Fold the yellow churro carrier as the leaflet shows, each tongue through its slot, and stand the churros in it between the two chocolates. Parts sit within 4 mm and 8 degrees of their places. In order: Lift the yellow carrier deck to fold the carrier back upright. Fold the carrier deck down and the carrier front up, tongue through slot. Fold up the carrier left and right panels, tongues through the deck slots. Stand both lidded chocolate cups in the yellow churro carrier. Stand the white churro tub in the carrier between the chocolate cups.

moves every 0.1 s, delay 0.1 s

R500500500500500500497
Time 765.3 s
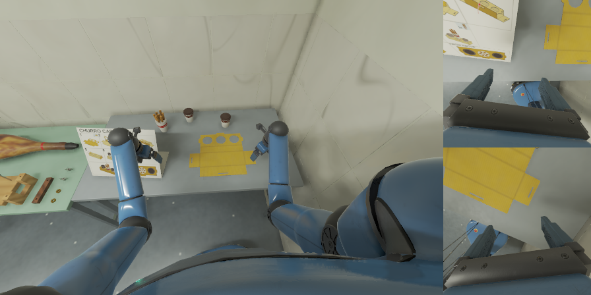C553 R550682374487598516578500562094e553648289 L415671358507598521599495490094e433643275

R490498497502493502500 L504501498503506498500
R475496493505483506493 L510502496508514494500
R462495487508474509500 L516505493513520492500
R455495483510469511488 L519507491517524491500
R452494479512467512500 L520508490519524491500
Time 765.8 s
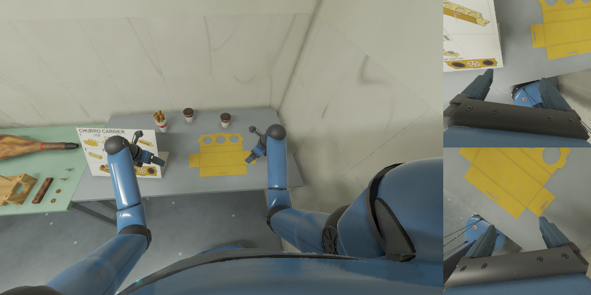C553 R538681370473594518557500582082e552650284 L420673356521593531594490466094e433646269

R449493476515465513495 L521506490521522492500
R450491474517466514500 L519504490522518493500
R452489472518467515496 L516501492521514494500
R456488470518469515500 L511500494514509497500
R460486470519472515497 L504499497506504499500
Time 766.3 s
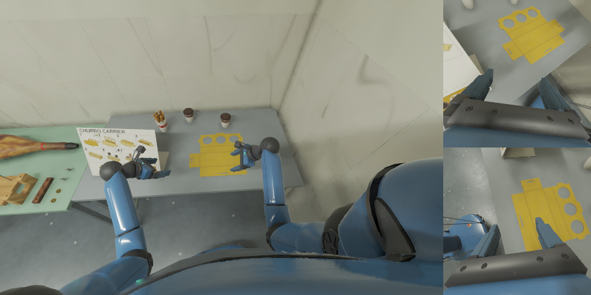C553 R509676355436576516494475597073e550653269 L431676351547571552574500433094e437652251

R465485472518477514500
R471486475516481513500
R481490483511487509500
R493496492
R499499498501499501500
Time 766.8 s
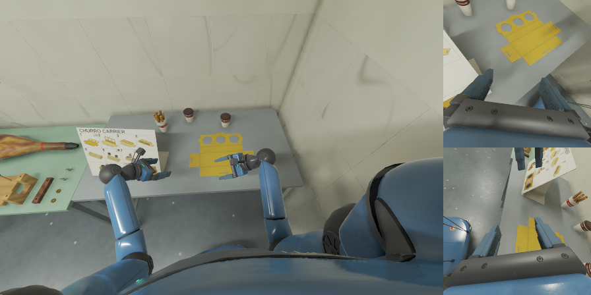C553 R497670344420559511474450583070e550654260 L431675351548571552574500432094e437652251

hold
hold
B502499499
B506496496
B511491492
B517486489
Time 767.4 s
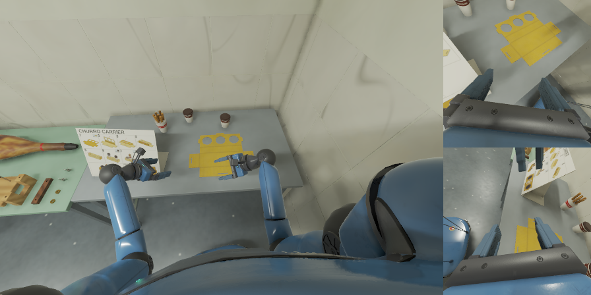C553 R497670345420559511474450583070e551654262 L431675352548570552574500432094e438652253

B522483486
R503501504 B526479482
B530476479
B533474478
B534473477
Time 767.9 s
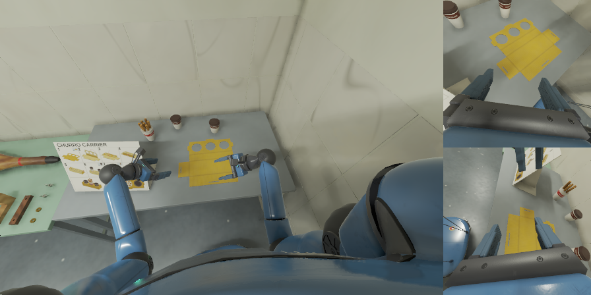C553 R497670344420559511474450583070e552654262 L431675351548571552574500432094e438652253

B535472475
B536472475
B535472476
B534473477
B532474478
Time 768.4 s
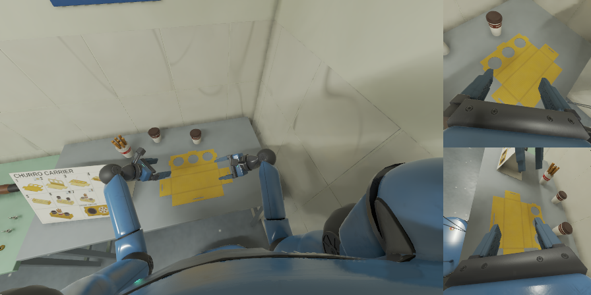C553 R497670344420559511474450583070e552654262 L431676351548571552574500432094e438652253

L500499499 B529477480
B524481483
B520485486
B515488489
B510492493
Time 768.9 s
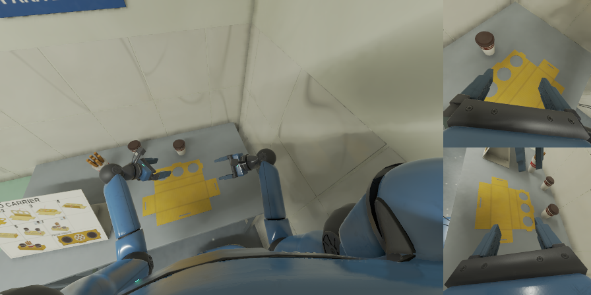C553 R496670344420559511474450583070e550654259 L430676351548571552574500432094e436652250

hold
hold
hold
hold
hold
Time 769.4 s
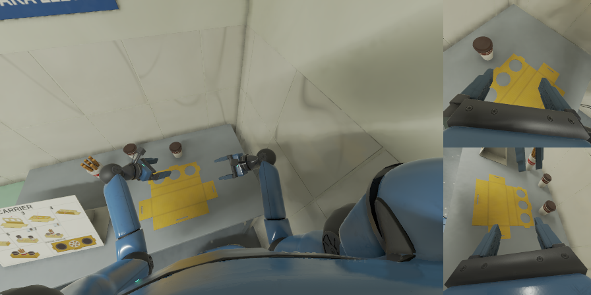C553 R497670344420559511474450583070e550654261 L431675351548571552574500432094e437652251

hold
hold
R500504500e500504500 L500504500e500504500
R500510499e500511500 L500510499e500511500
R500518499e500518500 L500518499e500518500
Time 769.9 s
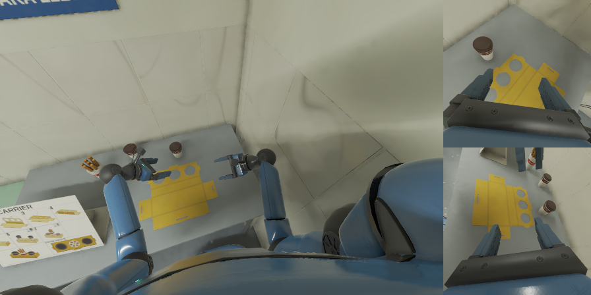C553 R496670344420559511474450583070e550655260 L430676351548571552574500432094e437653250

R500523500e500521499 L500524500e500521499
R500525500e500521499 L500525500e500521499
R500523500e500520499 L500522500e500521500
R500520500e500520500 L500520500e500520500
R500516500e500520501 L500516500e500520501
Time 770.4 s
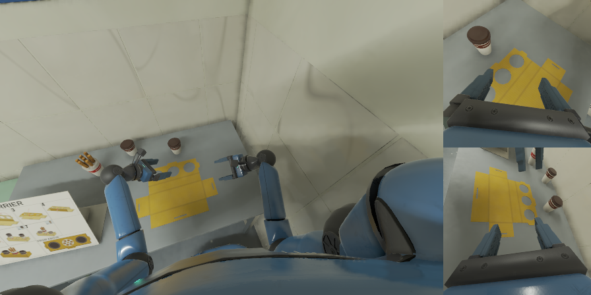C553 R497672344420559511474450583070e550654260 L431677351548571552574500432094e437652250

R500508500e500515502 L500508500e499515501
hold
hold
hold
hold
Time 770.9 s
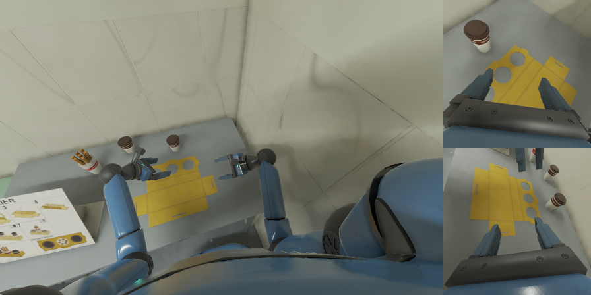C553 R497670344420559511474450583070e550654261 L431675351548571552574500432094e437652251

R494505496 L503506504497503504500
R486510492501500500500 L506513510494507508500
R477516487503500501500 L510520516491512513500
R469521484504500501500 L513526521488516518500
R463526480504500501500 L514528524487518520500
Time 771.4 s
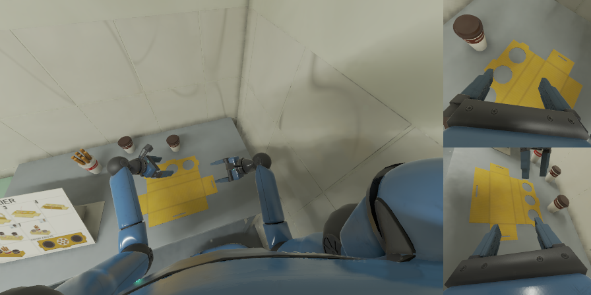C553 R489675340420558512475447581070e551654254 L434682357542582538564503423094e436648263

R460528478504500502500 L513528524487518520500
R460528478504500502500 L512527524486517520500
R461528478504500502500 L512526523487517520500
R466525481504500502500 L510523520489515517500
R472523484503500501500 L508520516490512514500
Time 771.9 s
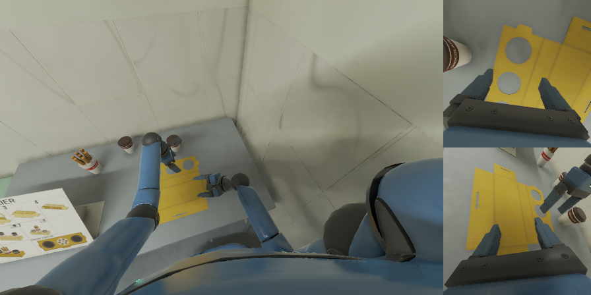C553 R467690329418555516476441577070e555654249 L441698370515599505533499406094e441634290

R478521488502501501500 L505519512493510511500
R487522493 L503521506497506506500
R495521497501500500500 L502522502499501502500
R499517499 L500518500
R500512500 L500512500
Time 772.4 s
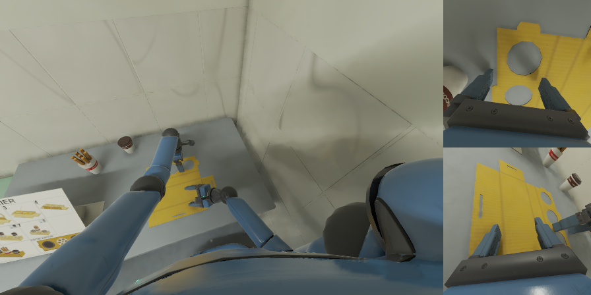C553 R459701324418554519477438575070e555654251 L443708374501600495522494403094e444623302

hold
L500505500
hold
R500510500
L500504499
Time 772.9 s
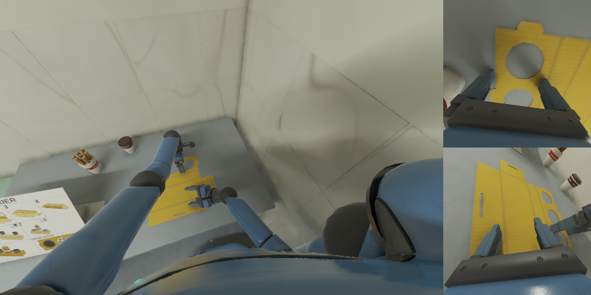C553 R459702326417552519478438575067e554654252 L443710376501600496523496403093e443621304

L500504496
L500503493
L501502492
L501501493
L501497494
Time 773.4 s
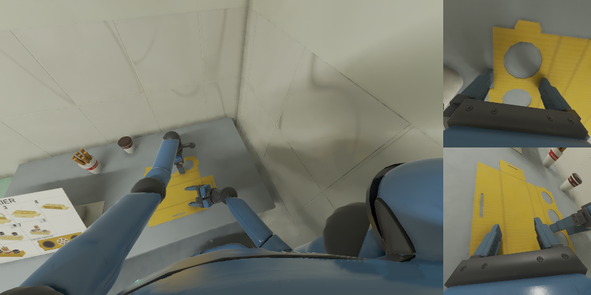C553 R459702325417553518478439576068e554654252 L443710374501600497523497403094e444626300

L501494494
L501493494
L500495496
L499500499
L499504502
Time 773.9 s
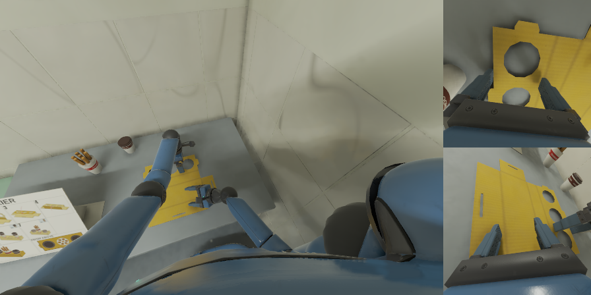C553 R459702325417553518478439576068e554654252 L443706373501600497523497403094e444627298

L498508503
L498510502
L499508500
L501505498
L502503496
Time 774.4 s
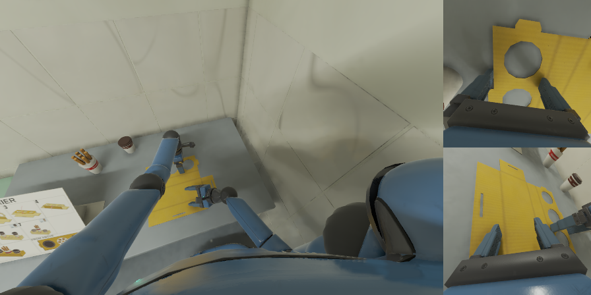C553 R459702325417553518478439576067e554654252 L443710374501600495523495403094e443624302

L502502494
L502499494
L501496494
L501495494498501497500
L502496495499501495500
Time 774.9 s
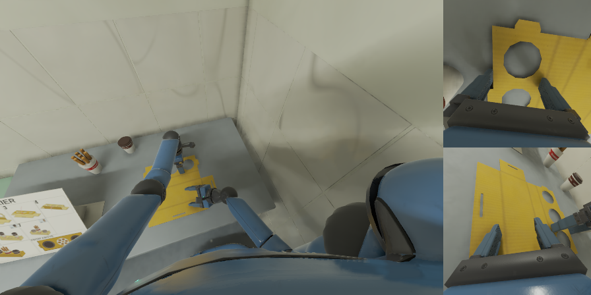C553 R459702325417553518478439576068e554654251 L443708373501600497523497403094e443627298

L502498495500500493500
L501500495500500490500
L501501495501500487500
L501501495501500485500
L501501495502500483500
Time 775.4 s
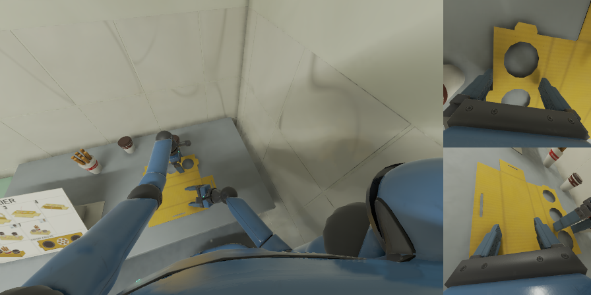C553 R459702325417553518478439576068e554654252 L443706373519598501524497403094e439630295

L502501495502499485500
L503501496500497492500
L504500496499494497500
L505500497498492499500
L504500497498493500500
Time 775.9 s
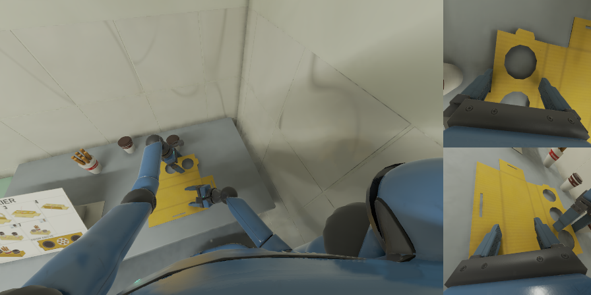C553 R459702325417553518478439576068e554654252 L444705373534594507530496405094e436632292

L503500497498496500500
L503501497498498500500
hold
hold
R499510500 L502493495504500501500
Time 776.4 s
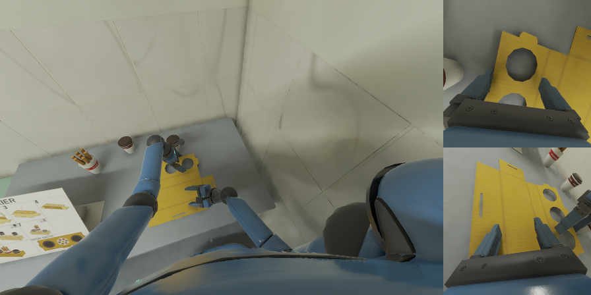C553 R459702325417553518478439576068e554654252 L445705373532594508536496407094e437633291

L502482494510500502500
L503474491512500502500
L504470489512500502500
L505467485512501501500
R499510500 L506465482512501500500
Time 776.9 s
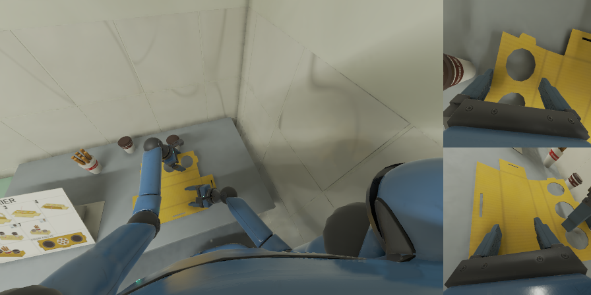C553 R459702325417553518478439576067e554654252 L445694371528592526536514408094e439643277

L506467481512501499500
L507470480512502497500
L507473479512503496500
L507476479511503495500
L507479478511504494500
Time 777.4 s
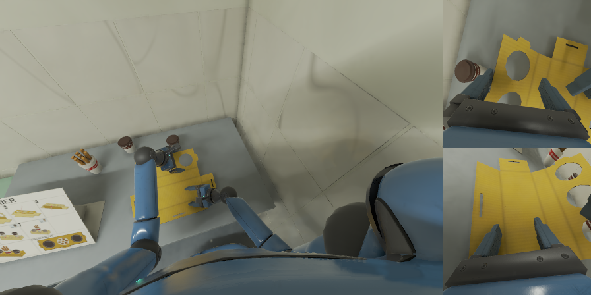C553 R459702325417553518478439576067e554654252 L449675360532582548534537414094e441651255

L507480477511505493500
L507483476510505492500
L507485477508505491500
L506488479507506490500
L505491481507507490500
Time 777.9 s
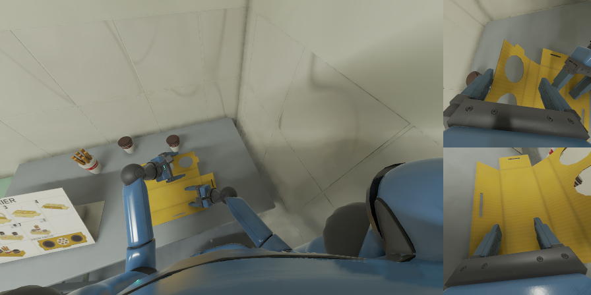C553 R459702325417553518478439576067e554654252 L453665347548566558532548419094e443654240

R499510501499500498500 L505495483504504493500
R498511501497500498500 L505497484
R498512502494500497500 L505501485501501500500
R498513503491500495500 L505504485
R498514503488500494500 L504507486
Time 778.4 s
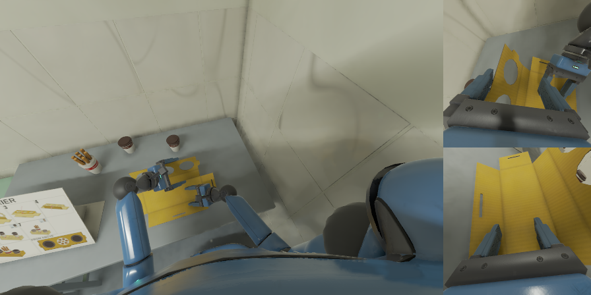C553 R459702326418556514476446581068e552654255 L456663338555558560532551420094e446654230

R498515504486500494500 L503510488500500500500
R499516504484500494500 L502515491
R500516504483500494500 L502517495
R504517504483499493500 L500519501
R507517504484499492500 L498521507501500500500
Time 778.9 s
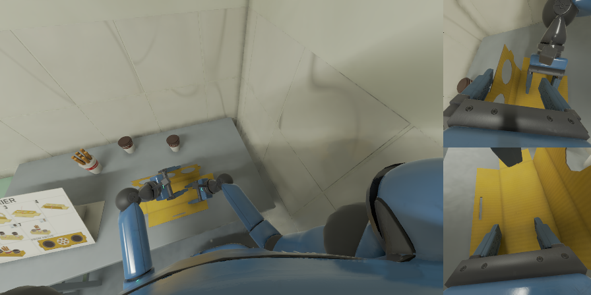C553 R459705328424564494472475593069e544653267 L458669333555558560532552420094e448653224

R509518504484500492500 L495523515
R510517504486500493500 L493523519
R512513505487500494500 L496515512
R514509506489500495500 L499506502
R515509507492500497500 L501503497
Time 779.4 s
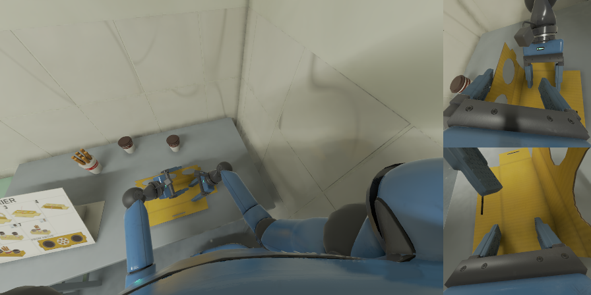C553 R463707332429566475471504596070e540651278 L456678338555557561531553421094e447654227

R514510509495500499500 L501502496
R513511512496500500500 L501502497
R512511514497500500500 L500502499
R511513511501500501500 L500501500
R509514507505500503500 L500501499499500500500
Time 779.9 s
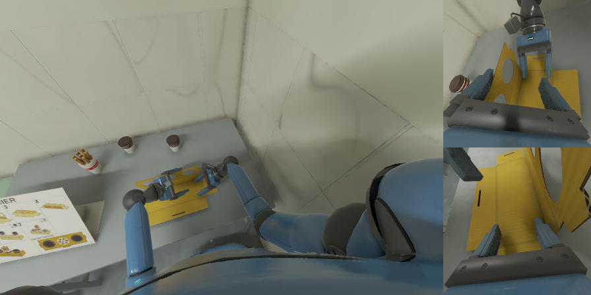C553 R470707339426562474471505595070e541650283 L457678337555557561531553421094e448654225

R505514502503500501500 L501501492499501500500
L503501484499502501500
R501513498 L503503482499502501500
L503505484499503501500
L502508485499503501500
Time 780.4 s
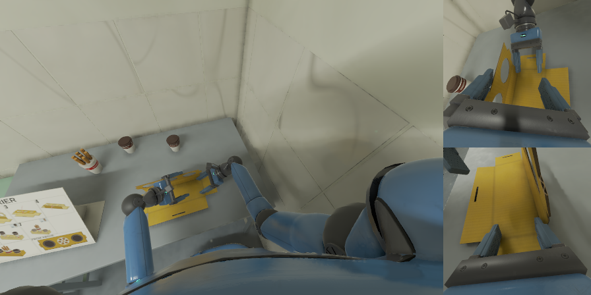C553 R471707341423560476470500596069e541650283 L458679330556559559528553420094e450653220

L502509486499502501500
L503511487499501501500
L503512488
L502513488
L502514489
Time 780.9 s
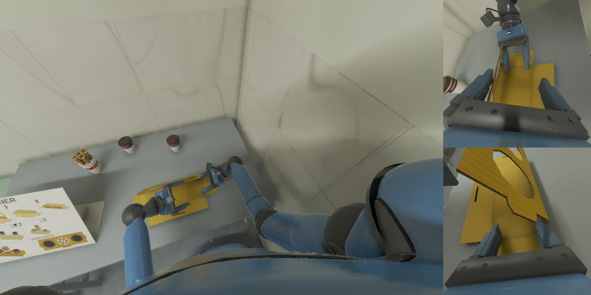C553 R471707341423560476470500595069e541650283 L460684322556560557525554419094e452651212

L502515491
L501516492
L501517493
L501518494
L500518496
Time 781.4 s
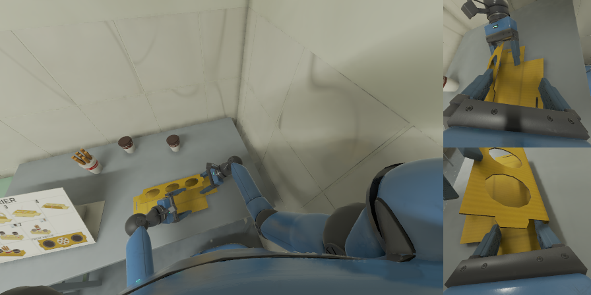C553 R471707341423560476470500596069e541650283 L461692316556560557525553419094e454649208

L499517498
L499511499
hold
hold
hold
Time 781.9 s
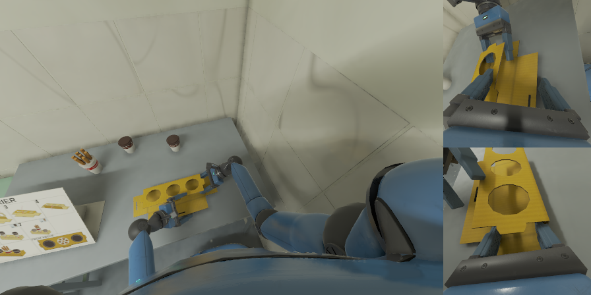C553 R471707341423560476470500596070e542650283 L461697314556560557525553419094e455649207

R499512496 L500506501498500499500
R498510495 L501511501497499499500
R498510495 L501511501497499499500
R499510497500499498473 L500507502498500500495
L498503506
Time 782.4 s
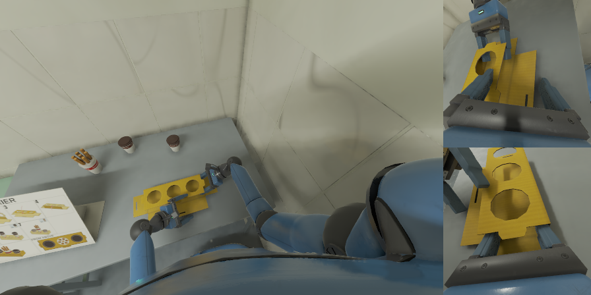C553 R471707340423560476470500595070e542650282 L462701313557561556526551418094e455649207

L497501509499500500491
L498499508496500498500
L498497505493500497497
L498496505490500497500
L498496506488500497496
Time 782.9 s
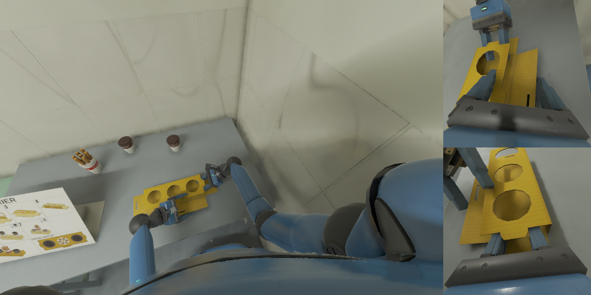C553 R471707340424560476470500595043e541650282 L461700316559564549527542413083e453651213

L498495508487500496500
L497495510487500496494
L497496510488500496500
L497497511489499497492
L497498511492499498500
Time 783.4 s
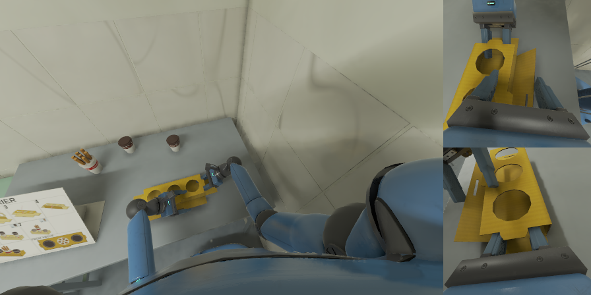C553 R471707340423560476470500595043e541650282 L460697319563569535529521407069e449653222

L496498511495500498490
L496499512
L497501510
L498501509
R501510498 L498500508
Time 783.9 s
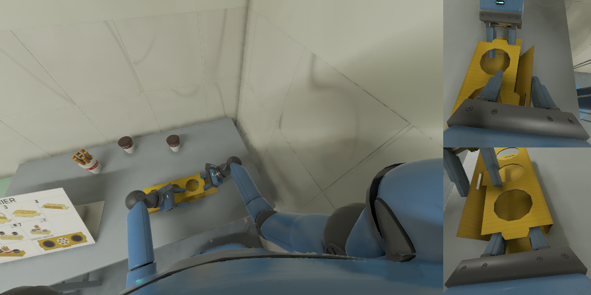C553 R471707340423560476470500595043e541650282 L459696323565570530529514405058e446654230

L498500507
hold
hold
L499502503500499500478
hold
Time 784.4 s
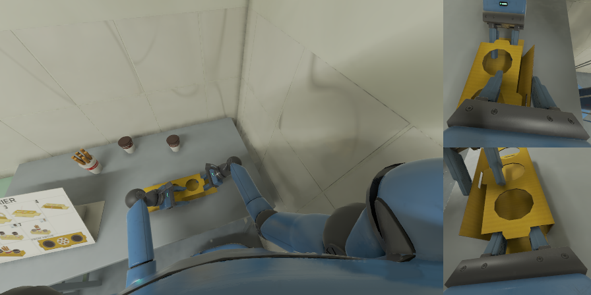C553 R471707340423560476470500595043e541650282 L458696324565570530529514405058e446654231

hold
hold
hold
hold
L499502502500500500493
L499501503496500499500
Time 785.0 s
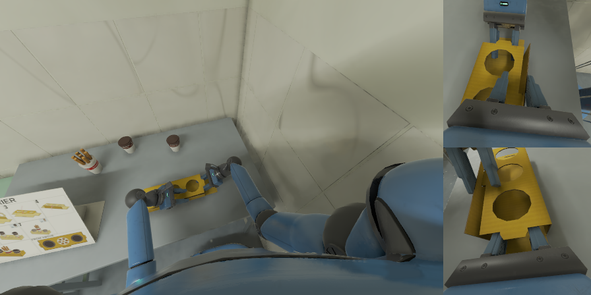C553 R471707340423560476470500595043e541650282 L458696324565570530530514405037e446654231

L499500503493500498500
L499499503
hold
hold
L499500502500499500492
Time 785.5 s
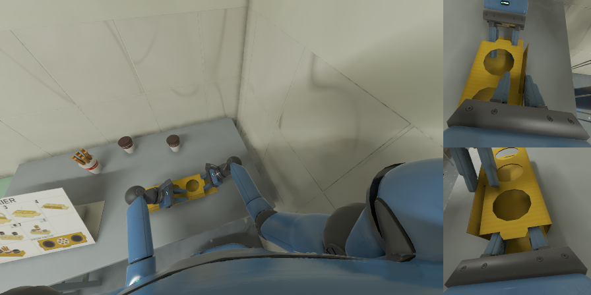C553 R471707340423560476470500595043e542650282 L458695324566571526530507405030e445654233

hold
hold
hold
hold
hold
L500502500
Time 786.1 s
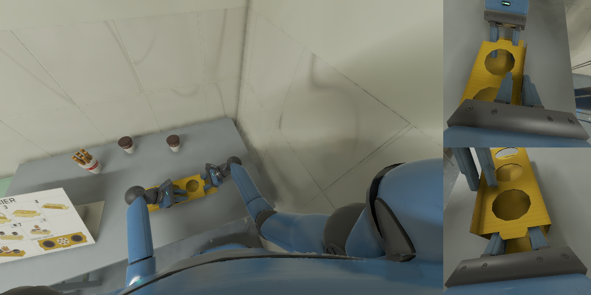C553 R471707340423560476470500595043e541650282 L458695324566570526530507405022e445654233

R501509498500500498504 L501500498499500500519
R506504500 L500491497
R512497502500500498507 L495481497500500500528
R518488504 L480481496499500502500
R522481507501500498500 L464487494497500505500
